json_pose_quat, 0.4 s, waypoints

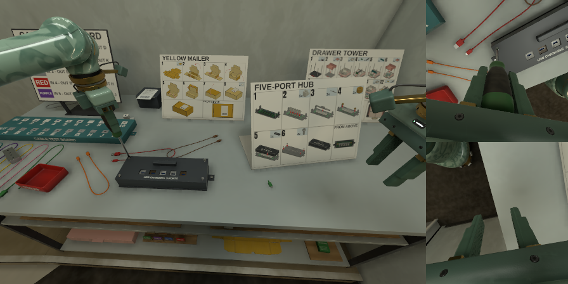R 377 -314 230, 0 -1 -100, 100 -1 0, 39. L 539 317 191, 0 1 -100, -66 -75 -1, 29. Base. Camera 170 4 476, 74 4 -68, 5 -100 0
{"right": {"position": [0.377, -0.314, 0.230], "rotation": [0.001, 0.710, 0.704, -0.002], "gripper": 0.039}, "left": {"position": [0.539, 0.317, 0.191], "rotation": [0.006, -0.935, 0.354, 0.002], "gripper": 0.029}, "base": [0.000, 0.000, 0.000]}

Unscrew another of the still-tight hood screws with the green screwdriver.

{"left": {"position": [0.541, 0.316, 0.190], "rotation": [0.005, -0.995, -0.095, -0.001], "gripper": 0.019}}
